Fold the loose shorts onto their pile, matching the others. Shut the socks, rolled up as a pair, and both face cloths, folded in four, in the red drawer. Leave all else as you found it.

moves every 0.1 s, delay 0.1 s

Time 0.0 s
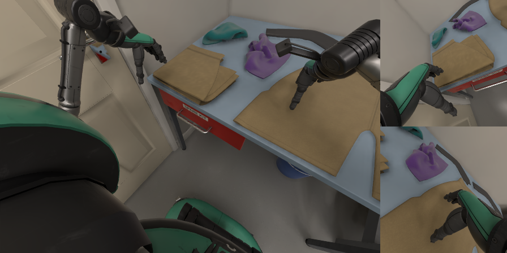C556 R572588334500600500551500586096t515488623i521606624m504606625r487607622l472604602e599560239 L461568355500600501449501414096t515512623i521394624m504394625r487393622l472396602e407578288 E532546

hold
E490497
E466490
E431479
E397469
E373462
E366460
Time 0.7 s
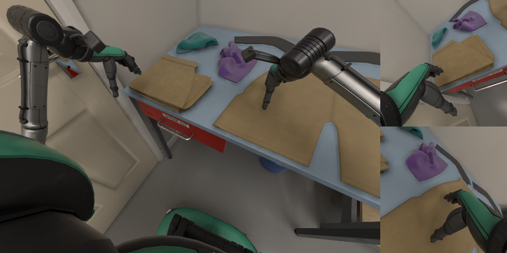C552 R534589351500600500520500598096t515488623i521606624m504606625r487607622l472604602e590561269 L422569333500600501480501402096t515512623i521394624m504394625r487393622l472396602e393579253 E512540

E377463
E405471
hold
hold
hold
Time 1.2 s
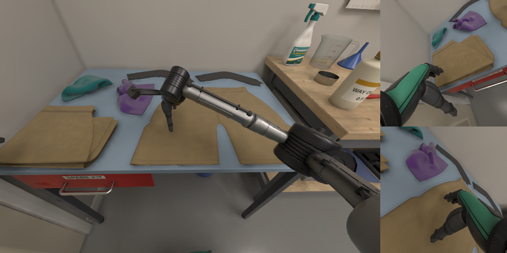C544 R478592351500600500476500597096t515488623i521606624m504606625r487607622l472604602e564564302 L385572287499600501524501403096t515512623i521394624m504394625r487393622l472396602e393582202 E486532

hold
hold
hold
hold
R496495490500493500500t500504501i500497501m500496500r500496500l500497502 L500500504500502500500t500497501i500503501m500504500r500504500l500503502
R492490480500486500500t500509501i500491501m500491500r500491500l500493504 L499500508500504500500t500491501i500509501m500509500r500510500l500507504
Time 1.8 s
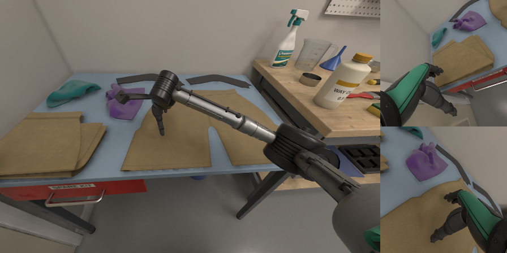C544 R475591348500600500468500595096t515490624i521604625m504604625r488604622l472603603e563564303 L384572286499600501524501403096t515511623i521396625m504396625r488395622l472397603e394582201 E485532

R490486474500482500500t500511501i500489501m500488500r500488500l500491504 L499500510500506500500t500488501i500511501m500512500r500512500l500509504
R490487473500482500500t500512500i500488500m500488500r500488500l501491504 L499500510500506500500t500489500i500512500m500512500r500512500l501509504
R491488472500482500500t500512500i500489500m500488500r500488500l501492503 L499500510500506500500t500489500i500511500m500512500r500512500l501508503
R491489472500482500500t500512500i500489500m500488500r500488500l500491502 L499500510500506500500t500488500i500511500m500512500r500512500l500509502
R490489471500482500500t500514500i500488500m500488500r500488500l500490502 L499500510500506500500t500486500i500512500m500512500r500512500l500510502
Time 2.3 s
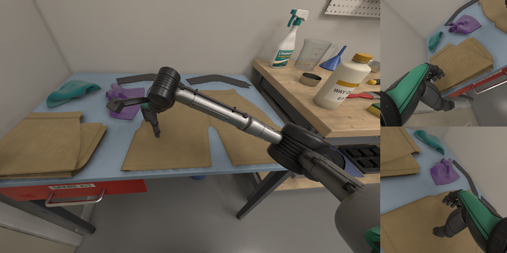C544 R470585335500600500441500580061t515509624i521585626m504585625r488585622l473588609e566563303 L383572291499600500514500401062t515492624i521415626m504415625r488415622l473412609e391579204 E485532

R490489471499482500500t500506500i500490500m500490500r500494500 L500500510500506500500t500498500i500499500m500501500r500505500l500506501
R490490470499482500500t500504500i500495500m500495500r500495500l500494500 L499500510500506500500t500488499i500505499m500503499r500505500l500506500
R490492469500482500500t500503500i500497500m500497500r500497500 L499500510500505500500t499500500i500503500m500502500r500502500l500501500
R490493468500482500500i500498500r500497500l500497500e500497501 L499500510500505500500t500496500i500505500m500505500r500503500l500504500
R491494468499482500500t501513498i500493499m500496499 L499500510501506500500i500503500m500504500r500502500
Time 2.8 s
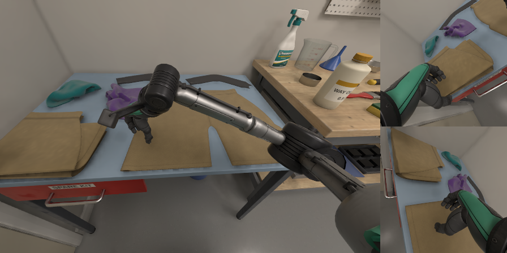C544 R466581321500600501420500561046t515516624i521577626m504578625r488578622l472580609e566563303 L383573296500600499505500400049t515485624i521421625m504420625r488421622l472418609e389577207 E485532

R491495468499482500500t500501500i500499500m500499500 L499499510501506500500t501486498i500507499
R491497467499482500500i500501500 L499500510500506500500t500499500i500502500m500502500
R490498466500482500500 L500500511500506500500t501491499i500505500m500503500
R491499466500482500500i500502500m500501500 L500500511500506500500t500506501i500498501m500501501
R491500465500482500500 L499500510501506501500i500498500
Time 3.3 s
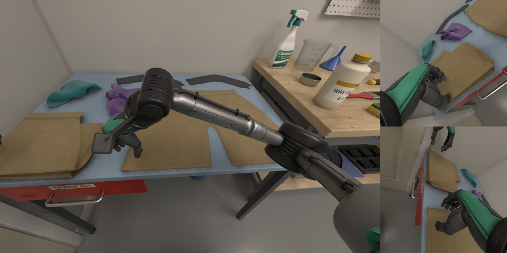C544 R461580304500600501406500533044t515517624i521576625m504576625r488578622l472580609e563563303 L382573301500600500494500400037t515477624i521426625m504424625r488422622l473421609e388574211 E485532

R491500464499482500500 L499499510501506501500m500499500
R491500463499482500500 L500500510501506502500
R491500463500482500500 L499499510501505502500
R491500462500482500500 L500500510500506502500
R491500461500482500500 L499500510500506501500
